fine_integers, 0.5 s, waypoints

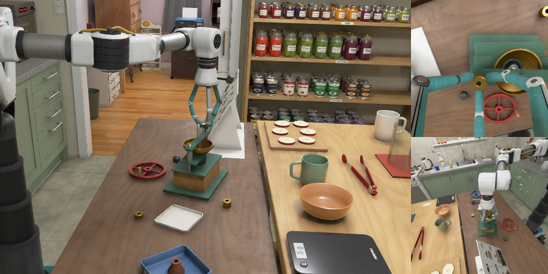R 688 13 188, 0 0 -100, -81 -59 0, 21, tips 0 -17 199, 14 9 198, -15 8 199. Base. Camera 564 -1395 700, 8 93 -37, 100 -8 3
68791,1258,18788,28005,-14236,87,2077,0,-1668,19866,1351,894,19758,-1537,832,19880,0,0,0

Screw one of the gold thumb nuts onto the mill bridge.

68863,1184,19295,27984,-14224,-17,598,0,-163,19388,-231,-616,19170,575,-364,19080,-16,3,0
